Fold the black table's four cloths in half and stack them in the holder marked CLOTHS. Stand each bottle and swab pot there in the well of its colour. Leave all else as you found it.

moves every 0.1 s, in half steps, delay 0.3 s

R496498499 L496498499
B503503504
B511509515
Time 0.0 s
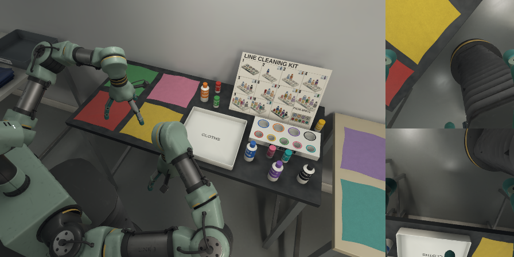C550 R486685350500600500425500566142t500418647i571541647m429541647e512654291 L437675420500600500575500434142t500582647i571459647m429459647e371628441

L497498503 B522519530
B532529545
R496498516 B540537556
B546542564
B548544567
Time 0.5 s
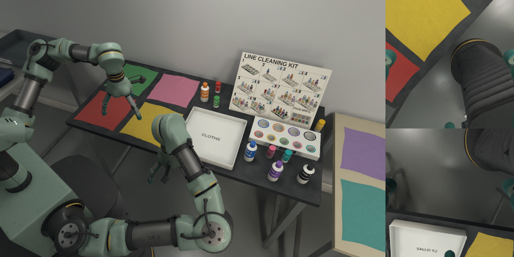C550 R485685361500600501422499562142t500418647i571541647m429541647e513654302 L432674429500600501578501438142t500582647i571459647m429459647e366628446

B546544566
B542540560
B535533550
B527524538
B516514522
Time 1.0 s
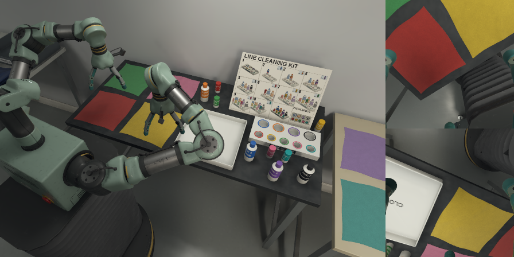C550 R471685418500600499410500543142t500418647i571541647m429541647e513654362 L404675472500600499590500457142t500582647i571459647m429459647e338628471

hold
hold
hold
hold
hold
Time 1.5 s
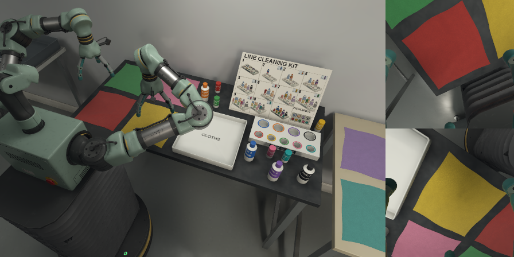C550 R461685439500600499406500535142t500418647i571541647m429541647e507654393 L390675486500600499594500465142t500582647i571459647m429459647e321627482

hold
hold
hold
hold
hold
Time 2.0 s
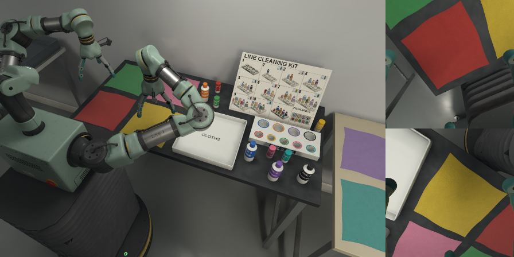C550 R462685438500600500406500535142t500418647i571541647m429541647e507654393 L390675486500600500594500465142t500582647i571459647m429459647e321628482

hold
hold
R487502501500494500500t500507500i494496500m506496500 L493504497500494500500t500492500i493504500m507504500
R478506502500486500500t500512500i490494500m510494500 L488508493500486500500t500488500i489506500m511506500
R468510505500480500500t500511500i490494500m510494500 L482514491500480500500t500489500i490506500m510506500
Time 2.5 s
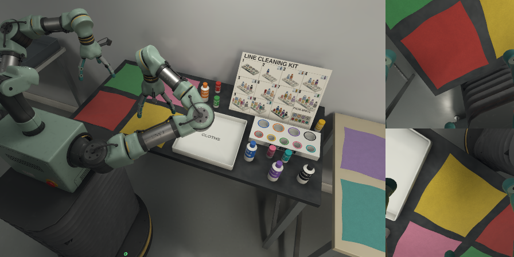C550 R462685438500600500406500535142t500418647i571541647m429541647e507654393 L391675485500600500594500465142t500582647i571459647m429459647e321628482

R463512507500476500500t500509499i491495499m509495499 L478518491500476500500t500491500i491505500m509505500
R458514510500472500500t500506500i491495500m509495500 L474522490500472500500t500494500i490506500m510506500
R455516511500470500500t500505500i490495500m510495500 L472524489500470500500t500495500i490506500m510506500
R451516511500466500500t500506500i490494500m510494500 L471526487500468500500t500495500i491505500m509505500
R448518512500464500500t500507500i490494500m510494500 L470526489500466500500t500493500i490506500m510506500
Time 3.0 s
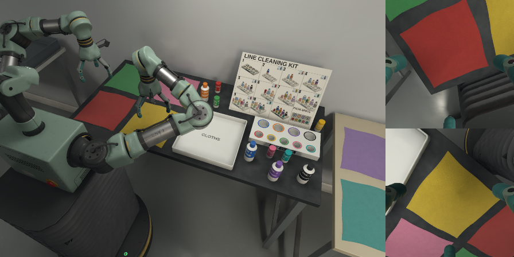C550 R458686439500600500404500527121t500431647i560534647m440534647e506655396 L389677485500600500596500473122t500569647i560466647m440466647e319629483

R446520513500462500500t500508500i490494500m510494500 L468528488501462498500t500492500i490506500m510506500
R443520515500462500500t500508500i490494500m510494500 L467530485500460500500t500492500i490506500m510506500
R441522514500460500500t500508500i490494500m510494500 L467532485500460500500t500492500i490506500m510506500
R439522515500460500500t500508500i490494500m510494500 L465532485500460500500t500492500i490506500m510506500
R437524514502458501500t500509500i495498500m505498500 L465534485500458500500t500491500i495503500m505503500
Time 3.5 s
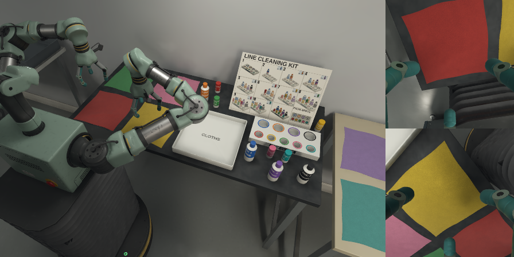C550 R448691442500600500400500502090t500442647i544525647m456525647e503656405 L383683483500600500600500497090t500558647i544475647m456475647e314633485

R437524514500456500500t500510500i495498500m505498500 L465534485500456500500t500491500i495503500m505503500
R437526514500456500500t500512500i497498500m504498500 L463534484500456500500t500488500
R436524516500456500500t500501500i498498500m502499500 L463534484500454500500t500499499i498501499m502501499
R434526515502456501500t500507499i488493497m512493497 L463536484500454500500t500492499i488507497m512507497
R434526515502454501500t500504500i499499500m501499500 L463536484500454500500t500496500i499500500m501500500
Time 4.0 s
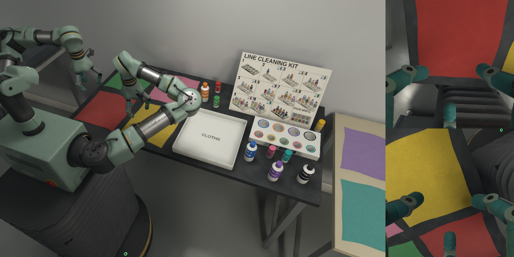C550 R437696445500600500403500474066t500455647i534520647m466520647e497658416 L377690480500600500597500526066t500545647i534481647m466481647e308639487

R436526516500454500500t500510498i491495497m509494497 L463536484500456500500t500491499i491505498m509505498
R437524514500456500500t500502500i504503501m495502501 L465534485500456500500t500498500i505497501m495497501
R439524515500456500500 L465534485500456500500
R439524515500458500500t500498501 L467534485500458500500
R441524514500458500500 L468532483500458500500
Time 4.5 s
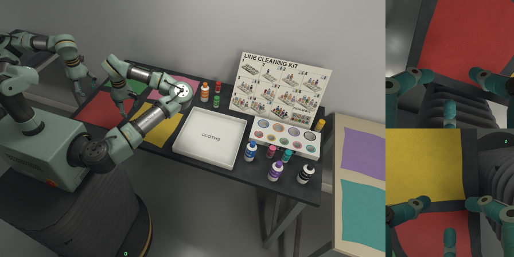C550 R424701448500600500416500446047t500465646i526515645m474515645e489660426 L370697477500600500584500554048t500535646i526485646m474485646e302645488

R441522514500460500500m499501500 L468532483500460500500
R444522513501460503500i501500500 L470530484500460500500
R446520512501462503500 L471530487500462500500
R449520510501464503500 L473528487500464500500
R453518510500466500500 L473526486500466500500
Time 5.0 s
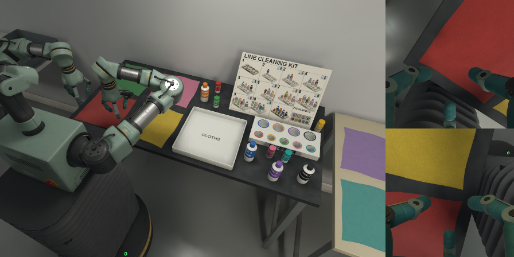C550 R413706452501600499434500425055t500464647i530518647m469518647e479661436 L363704475500600500566500575056t500536646i531482646m469482646e296651488

R455516511500468500500 L475522486500468500500
R460514510500470500500 L477522487500472500500
R463514507502474501500 L481518488500474500500
R470512506502478501500 L482516491500478500500
R480508503502484501500 L490510494500484500500
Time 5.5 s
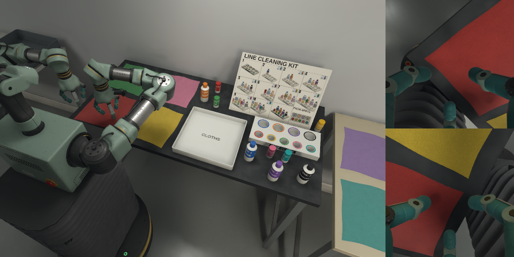C550 R403710454500600499454500411056t500464647i531518647m469518646e471663442 L358709473500600500546500589056t500536646i531482646m469482646e290656488

hold
R496500499 L500500496
R501498498500500500500
hold
hold
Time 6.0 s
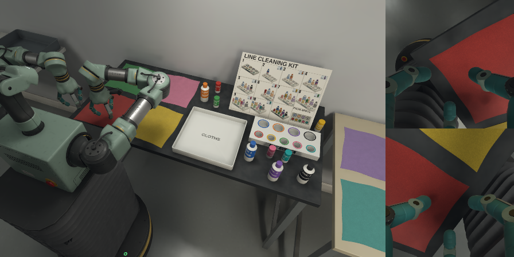C550 R398712456500600500465500406056t500464647i531518647m469518646e466663445 L355712472501600500535500594056t500536646i531482646m469482646e287659487

hold
hold
R501496496
R502496494 L501496496
hold
R501496496
L501496496
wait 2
R499504497 L501504496
R499512497 L504510495
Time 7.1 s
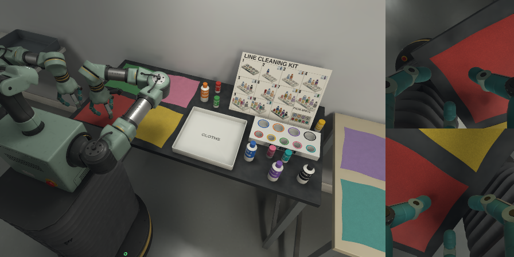C550 R398712455500600500465500406056t500464647i531518647m469518646e466663445 L355712471501600500535500594056t500536646i531482646m469482646e287659487

R496520499 L506520496
R496526499 L507526494
R496530499 L508530495
R496534499 L508532495
R494534500e496534505 L508534495
R494536500 L508536495
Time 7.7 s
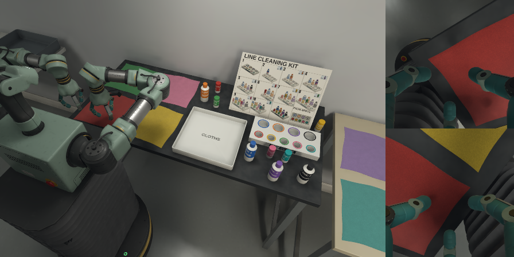C550 R397715455500600500465500406056t500464647i531518647m469518646e466665445 L356715471500600500535500594056t500536646i531482646m469482646e288661488

R494538500 L508536495
R495538502 L508538495
R494538500 L510536495
R496536500 L508536495
R496534499 L506534496
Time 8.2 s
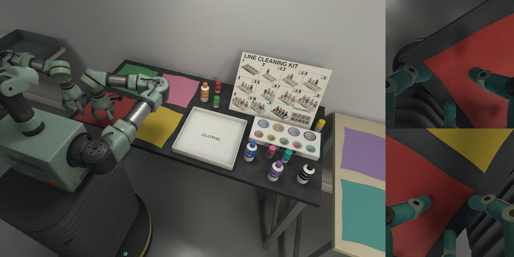C550 R396723456500600500465500406056t500464647i531518647m469518646e465670446 L357723470500600500535500594056t500536646i531482646m469482646e290666489

R498532499 L504532495
R501528498 L503528497
R501524498 L501522496
L501514498
hold
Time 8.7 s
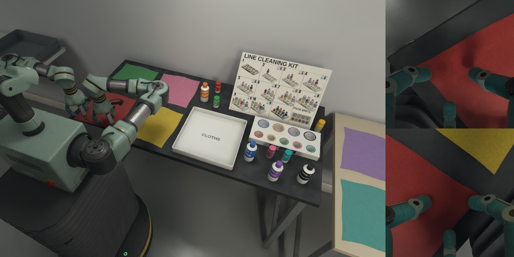C550 R395730456500600500465500406056t500464647i531518647m469518646e464676447 L359730470500600500535500594056t500536646i531482646m469482646e291671490

R501500498
hold
R501500498500502500500
hold
hold
Lm501500500
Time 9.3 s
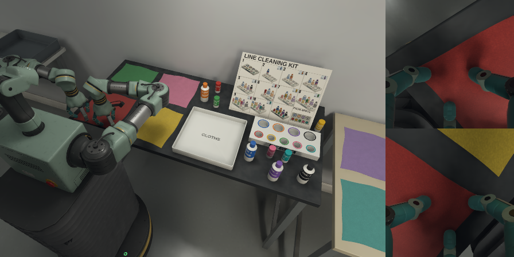C550 R395732456500600500465500406056t500464647i531518646m469518646e464678447 L359733470500600500535500594056t500536646i531482646m469482646e291673490

hold
R501502498 L501502498
R501504498m500500501 Li500501501
L501504498
hold
L501504498500502500500m500500501
hold
Ri499501501m499500501 Lm501500501
hold
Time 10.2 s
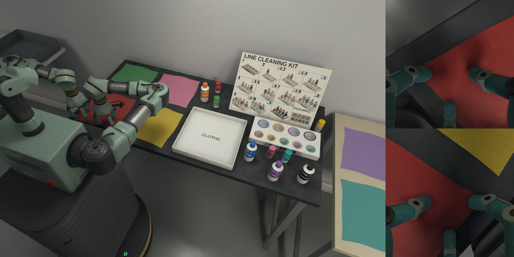C550 R395733456500600500464500407056t500464647i531518646m469518647e464678447 L359733470500600500535500594056t500536646i531482646m469482646e292673490

hold
Rt500505500i495498500m504497500 Lt500496500i496503500m505503500
Rm505497500 L501504498
Rt500505500 Lt500496500i495503500
Rt500505500i495498500m501500500 Lt500496501m502500500
Rt500505500i495498500 L502504501t500496500i499500499m502500499
Rt500505500i499500500 Lt500495500
